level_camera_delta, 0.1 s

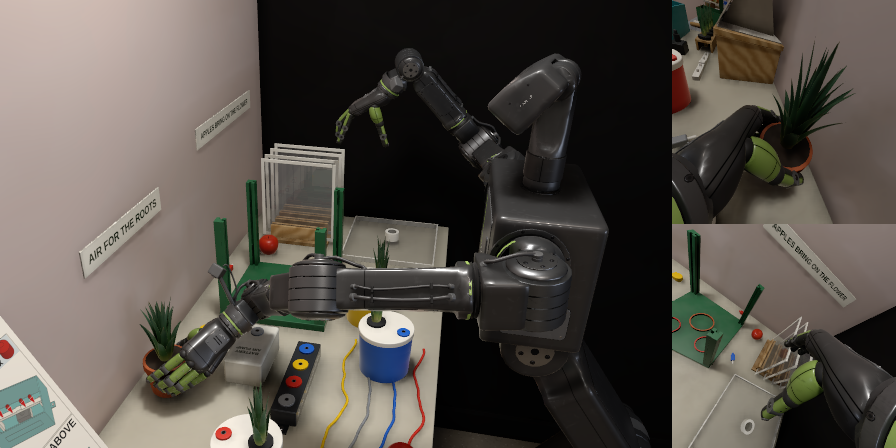R 78 495 1481, 0 100 0, -98 0 19, 96, tips 15 -12 123, 21 106 124, 4 106 125, -13 107 122, -28 104 102. L -314 768 925, -79 60 14, 18 1 98, 76, tips 15 -1 125, 21 -94 126, 3 -90 125, -12 -89 122, -27 -91 109. Base. Camera 835, 1 44 90, 100 -2 0

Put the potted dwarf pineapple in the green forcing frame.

R500500500 L507464507501505500485t502477500i500511501m500509499r500500500l500499500 B500500500
